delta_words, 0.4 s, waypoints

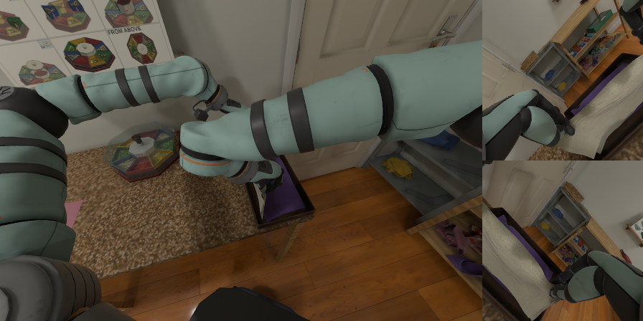R 31 334 202, 0 100 0, 97 0 23, 0, tips 13 33 105, 18 43 106, 4 40 105. L -23 313 386, 1 100 -1, -97 1 -23, 0, tips 10 -42 99, 16 -30 100, 4 -49 104. Base. Head 20 36. Camera 1266, -6 75 66, 100 8 0

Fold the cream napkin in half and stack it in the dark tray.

R right 4 down 14 away 2 tipaway 0t502525489i498484492m500493496 L right 5 down 18 away 1 tipaway 0t506483490i498511493m500508496 B500500500
